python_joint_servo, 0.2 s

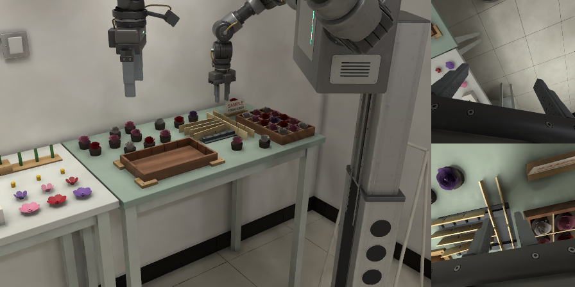R joints 83 80 -123 90 -51 -1 -25, 338 -627 110, 0 0 -100, -83 -56 0, 38. L joints 129 30 -129 93 -72 32 147, 555 304 453, 0 0 -100, 0 100 0, 110. Torso joints 936. Base. Camera 400 1273 738, -2 -91 -40, -100 2 1
right.servo_j([1.453, 1.403, -2.142, 1.565, -0.885, -0.015, -0.438])
right.gripper.move(0.038)
left.servo_j([2.257, 0.527, -2.245, 1.624, -1.255, 0.564, 2.557])
left.gripper.move(0.110)
torso.move(0.936)
base.move(0.000, 0.000, 0.000)

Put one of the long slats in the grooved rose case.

right.servo_j([1.380, 1.418, -2.153, 1.715, -0.810, -0.128, -0.346])
right.gripper.move(0.014)
left.servo_j([2.258, 0.529, -2.245, 1.626, -1.255, 0.564, 2.557])
